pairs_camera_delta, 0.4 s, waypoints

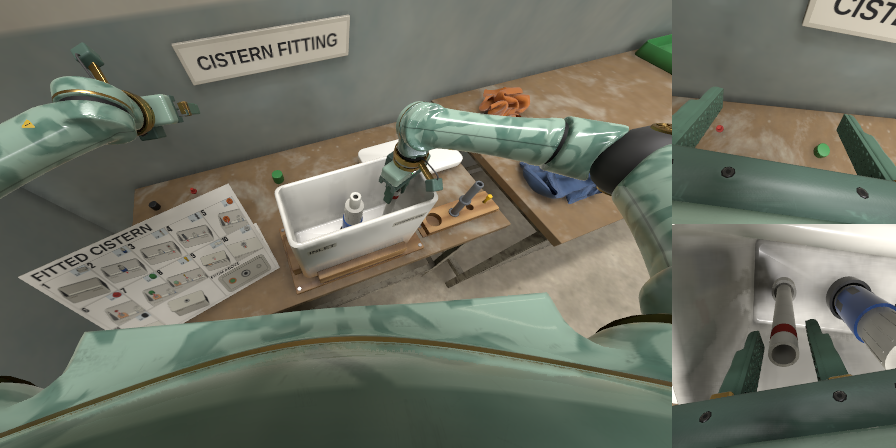R 155 -81 591, 0 46 89, -76 57 -30, 41. L -377 -246 498, -20 -44 88, 97 -21 11, 110. Base. Camera 693, 0 -47 -88

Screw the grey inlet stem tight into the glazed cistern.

R: position x=+5 y=-29 z=-55 rotation rx=+0.0 ry=-8.1 rz=-15.7 | L: position x=+0 y=+0 z=+0 | base forward=+0 left=+0 turn_left=+0.0
